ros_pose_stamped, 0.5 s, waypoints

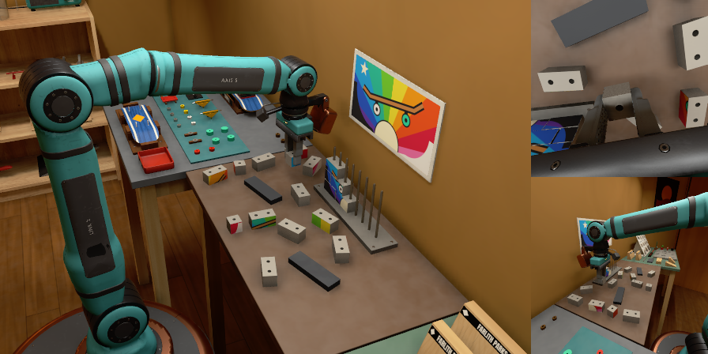R 580 -24 79, 0 0 -100, 8 100 0, 29. Camera -141 -1042 801, 45 72 -53, 85 -53 0
pose: {position: {x: 0.5802, y: -0.0240, z: 0.0793}, orientation: {x: 0.038, y: 0.999, z: 0.000, w: 0.002}}
gripper: {position: 0.0288}

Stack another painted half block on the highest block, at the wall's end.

pose: {position: {x: 0.5947, y: -0.0622, z: 0.1427}, orientation: {x: 0.394, y: 0.919, z: 0.001, w: 0.002}}
gripper: {position: 0.0192}
